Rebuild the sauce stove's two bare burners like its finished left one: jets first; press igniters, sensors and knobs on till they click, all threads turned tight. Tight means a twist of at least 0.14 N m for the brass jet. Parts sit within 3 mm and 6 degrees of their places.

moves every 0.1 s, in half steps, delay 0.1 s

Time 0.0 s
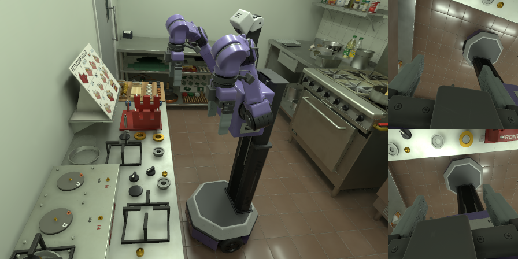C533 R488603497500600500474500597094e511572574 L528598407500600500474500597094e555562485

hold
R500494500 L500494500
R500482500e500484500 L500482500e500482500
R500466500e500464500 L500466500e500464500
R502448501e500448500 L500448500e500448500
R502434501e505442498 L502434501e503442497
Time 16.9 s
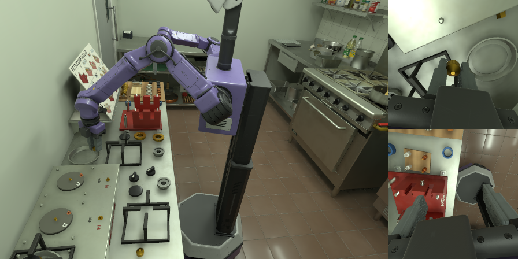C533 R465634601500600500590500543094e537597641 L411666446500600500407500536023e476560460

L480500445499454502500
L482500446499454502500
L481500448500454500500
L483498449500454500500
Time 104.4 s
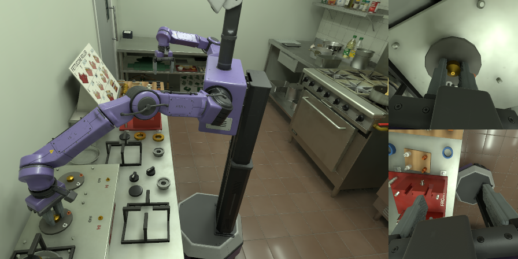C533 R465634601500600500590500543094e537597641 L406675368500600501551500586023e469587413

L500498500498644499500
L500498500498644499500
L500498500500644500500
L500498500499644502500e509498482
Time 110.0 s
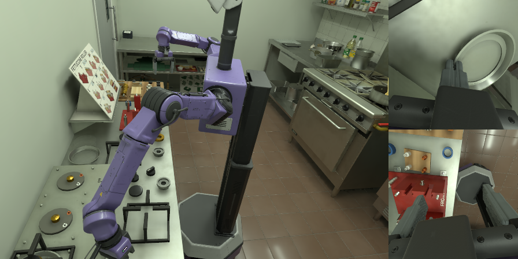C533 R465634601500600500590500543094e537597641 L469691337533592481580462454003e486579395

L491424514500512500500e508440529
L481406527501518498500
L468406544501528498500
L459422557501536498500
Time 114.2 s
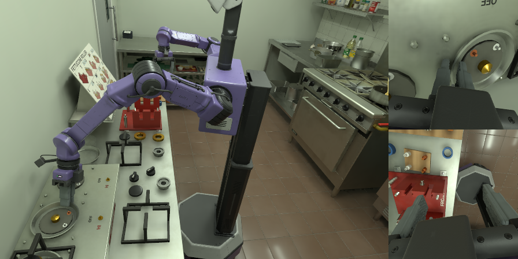C533 R465634601500600500590500543094e537597641 L407676384495592462490462408015e473571419

hold
hold
hold
L502478507
L501460520
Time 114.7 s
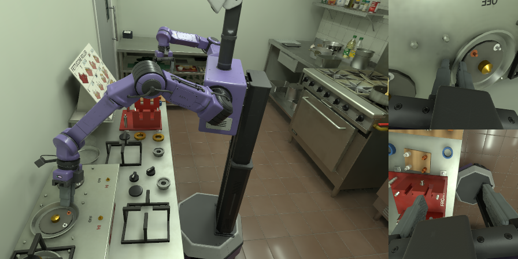C533 R465634601500600500590500543094e537597641 L407676384495593462490462408015e473571419

L497448546502496501500
L495452569508492501500
L490466582518486503500
L490482584529478502500
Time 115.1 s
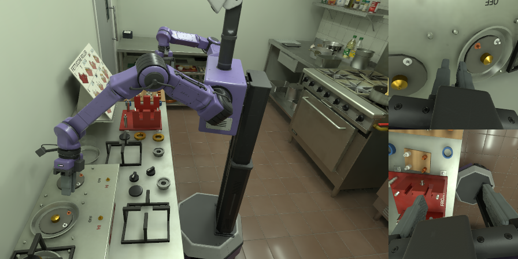C533 R465634601500600500590500543094e537597640 L407668392495593464493464407015e475566421

L488496588535474505500
L487500591538472506500
L485500601538472506500
L484500609540470507500
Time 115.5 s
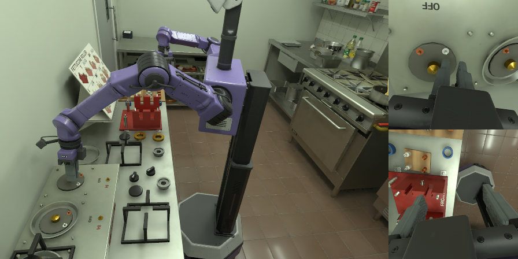C533 R465634601500600500590500543094e537597641 L405667407496598482508483402015e476565420

L482502615540470507500
L482506615540470507500
L482510609538472506500
L484514599538472506500
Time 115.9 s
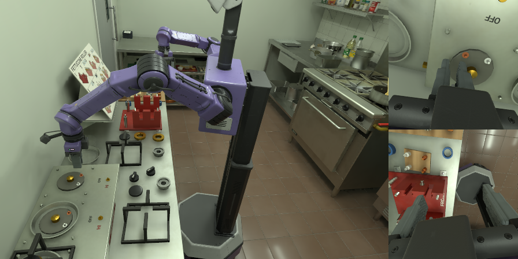C533 R465634601500600500590500543094e537597641 L402667426494600504525505403015e476566419

L485522591538472506500
L486532582538472508500
L486556576533474508500
L487576568526478510500
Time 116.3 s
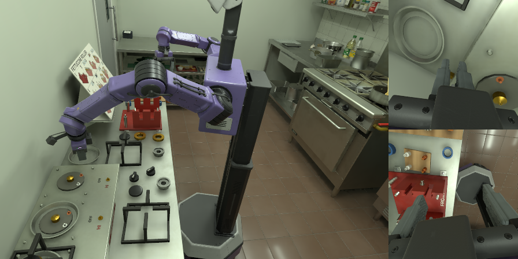C533 R465634601500600500590500543094e537597641 L400671441488596524539526412015e475570417

L490582550518484509500
L494570528512490507500
L498544512
hold
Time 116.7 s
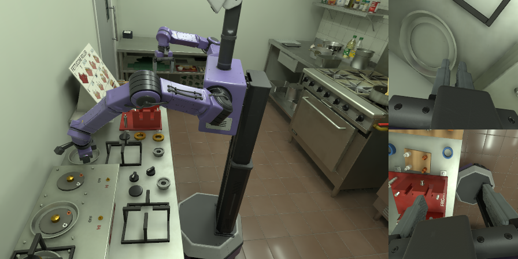C533 R465634601500600500590500543094e537597641 L398684449482593532546537419015e471578416

hold
hold
hold
hold
L499512502
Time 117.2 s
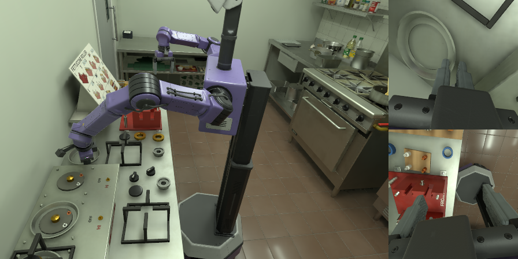C533 R465634601500600500590500543094e537597641 L398685449481592533546538420015e470580415

L498524506
L496532509
L494532511
L495522509
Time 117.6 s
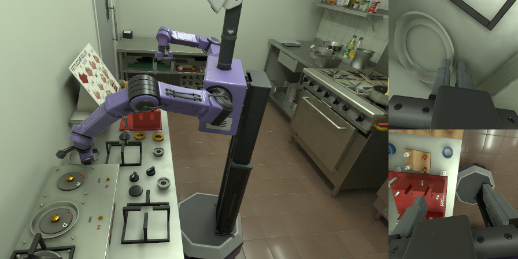C533 R465634601500600500590500543094e537597641 L398689450482593533546538420015e469583416

hold
hold
hold
L501500498500500500485
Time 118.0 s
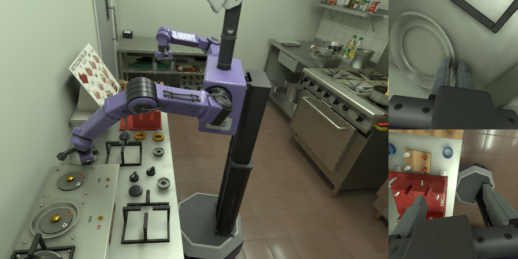C533 R465634601500600500590500543094e537597641 L397691451481593533546538420015e468584417

hold
hold
L500500500
hold
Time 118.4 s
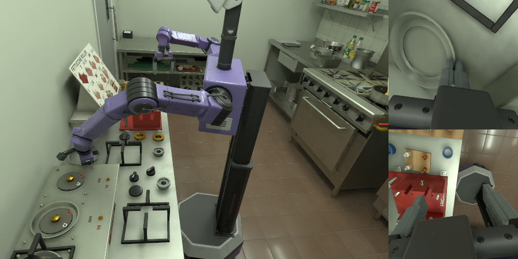C533 R465634601500600500590500543094e537597641 L397691451481592533546538420005e468584417

hold
L500482500e504482506
L500460496
L502430484
L506412468500502500500
L511408442
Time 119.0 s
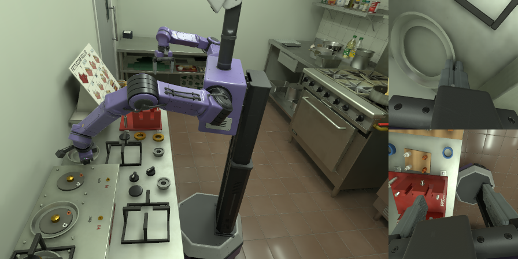C533 R465634601500600500590500543094e537597641 L397686450481593533546538419005e469580417

L513414420500506500500
L517430398500506500500
L518446385500508500500
L519460377500506500500
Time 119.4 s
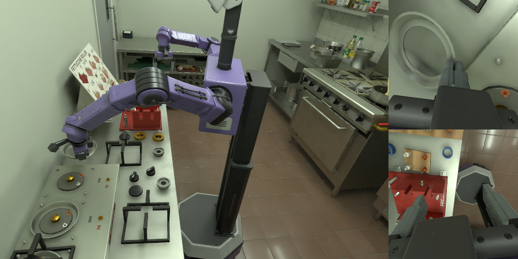C533 R465634601500600500590500543094e537597641 L399671439482593533544538418005e477573409

L520470375501506498500
L520480373501506498500e537516452
L520488373500508500500
L520502379500506500500
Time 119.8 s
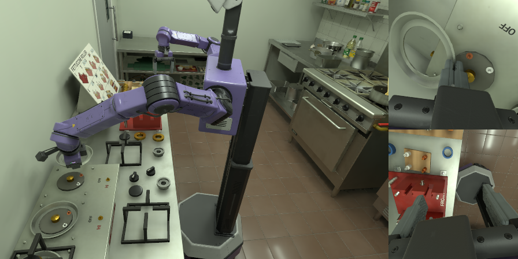C533 R465634601500600500590500543094e537597641 L403665415484592534540538417005e486575397

L517514393500506500500
L513528421
L508532452
L503526480
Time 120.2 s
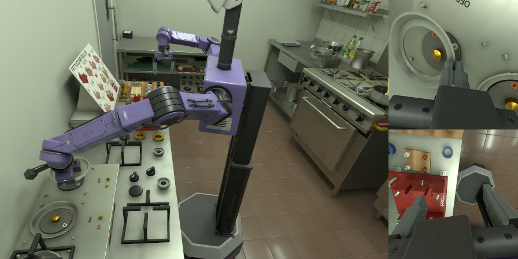C533 R465634601500600500590500543094e537597641 L405667400485592535538538416005e488579393

L500514494
hold
hold
hold
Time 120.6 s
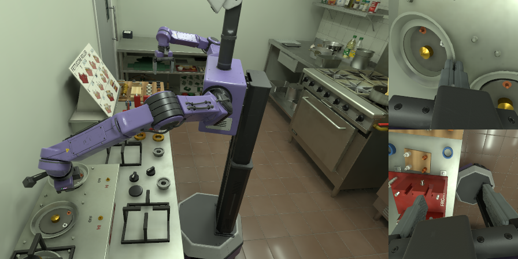C533 R465634601500600500590500543094e537597641 L405670397485592535538538416005e487582393

L501504498
L499510497
L499516497
L501520498
L501520498
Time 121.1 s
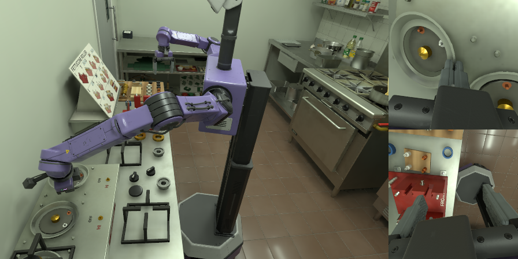C533 R465634601500600500590500543094e537597641 L405672397485592535538538415005e487583393

L500518500
L500512500
L500506500497500501500
hold
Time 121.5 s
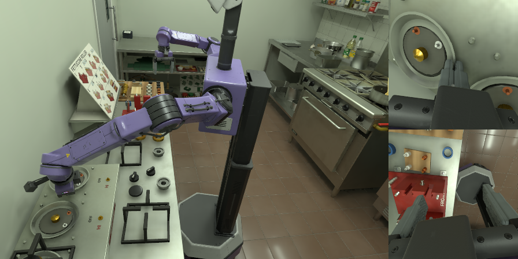C533 R465634601500600500590500543094e537597641 L405675397484592536538539416005e486584392

L501502498
hold
L501502498
L501502498499500497510
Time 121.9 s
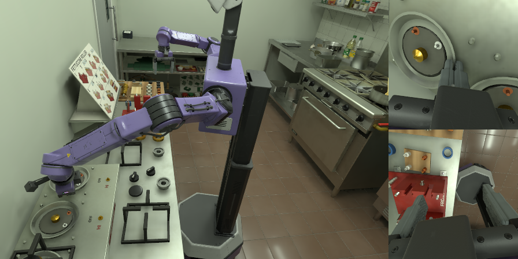C533 R465634601500600500590500543094e537597641 L405675397484592535537538415005e486584392

hold
hold
hold
hold
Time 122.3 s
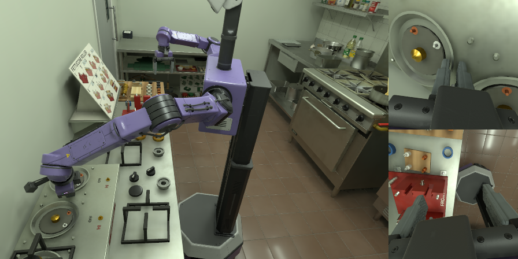C533 R465634601500600500590500543094e537597641 L405675396485593534538538415015e486584393

hold
L503480493
L507462492
L514442514
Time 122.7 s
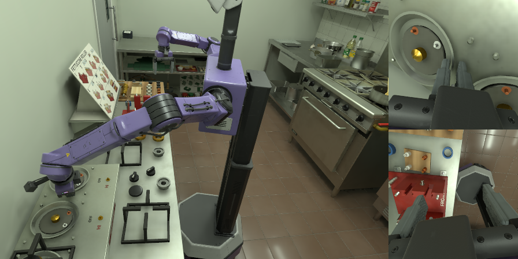C533 R465634601500600500590500543094e537597641 L405674396485593534538537415015e486584393

L521438546498500499500
L528444585493500497500
L532456608488498493500
L537466623484496492500e503412561
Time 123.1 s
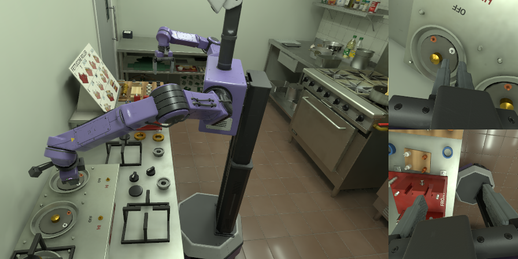C533 R465634601500600500590500543094e537597640 L410663406486594531538534414015e491573394

L538472626484496492505e498414572
L537474627486496492500
L537474627488496493500
L537472627488496493500
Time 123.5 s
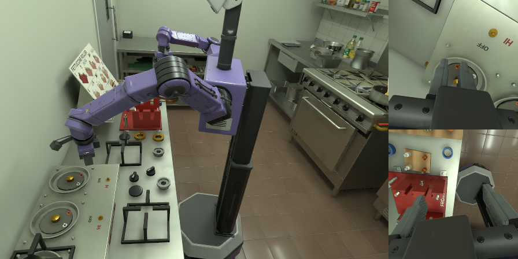C533 R465634601500600500590500543094e537597640 L415659425488597523541526413020e491562403

L539472628488496493500
L538474630488498493500
L537474629488498491500
L535474622490498492500
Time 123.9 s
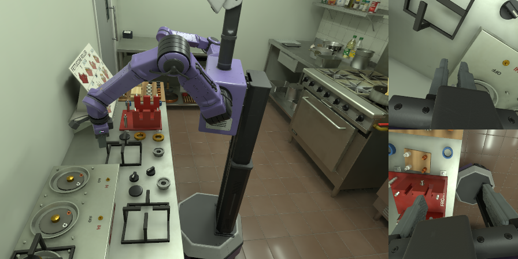C533 R465634601500600500590500543094e537597640 L422654449492599515544517412020e491550422

L532476613489496494500e503468593
L527480592491498495500e507476578
L521486568e505484560
L512492541e503492531
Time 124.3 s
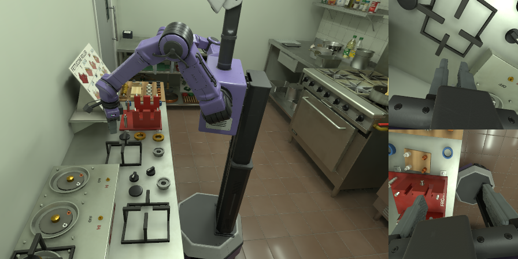C533 R465634601500600500590500543094e537597640 L427651464495599509546510412020e492546434

Le501496513
L500500504500500500500
hold
hold
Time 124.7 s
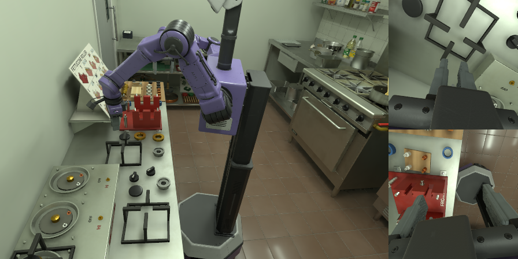C533 R465634601500600500590500543094e537597641 L428650468495600509546510412020e492545438

hold
B500500497
B500500490
B500500478
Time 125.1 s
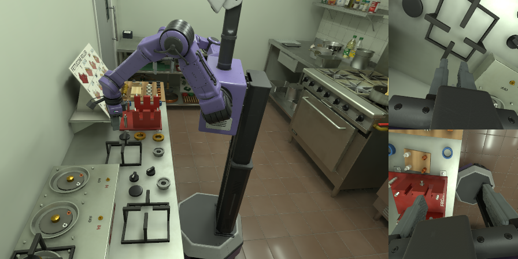C533 R466634602500600500591500542094e538597641 L427650469495600509545510411020e491545439

R502500501 B500500465
B500500453
R503500503 L500498504 B500500443
R503500503 B500500434
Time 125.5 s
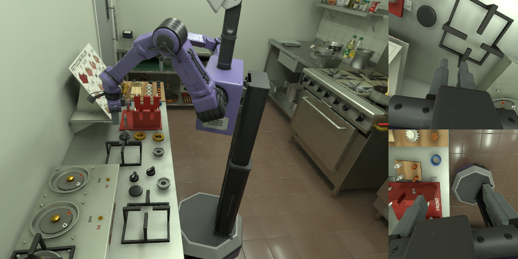C533 R476634610500600500595500532094e549597641 L424650482496600509536510407020e486545444

L501500503 B500500427
B500500422
B500500419
R502500501 B500500417
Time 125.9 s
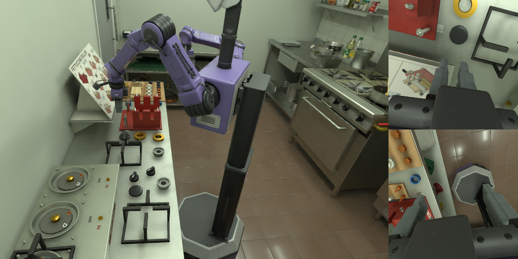C533 R503634626500600500600500509094e584597638 L422650514499600510513510401020e473545464

B500500417
B500500419
L500498500 B500500424
B500500429
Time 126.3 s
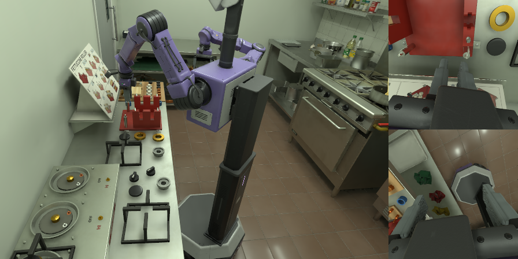C533 R532634634500600500599500486094e614597627 L428650544501600510490510401020e465545483

B500500437
L499500497 B500500445
B500500456
R496500499 B500500467
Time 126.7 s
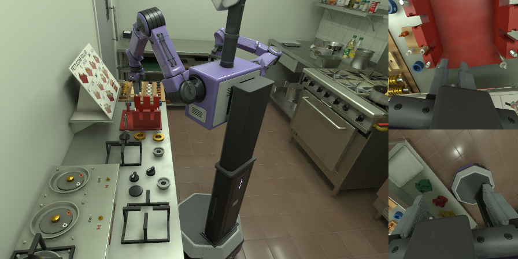C533 R551634636500600500596500472094e629597618 L435650562502600509476510403020e463545495

B500500479
L499500497
R496498499 L497500497
hold
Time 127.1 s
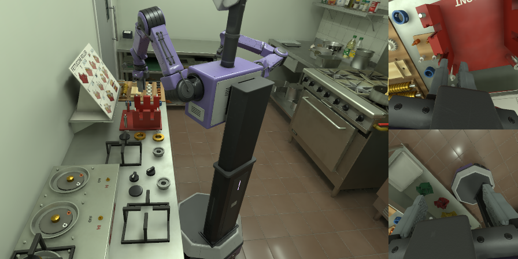C533 R558634636500600500594500467094e637597613 L438650568503600509471510405020e463545501

hold
hold
hold
L494504515
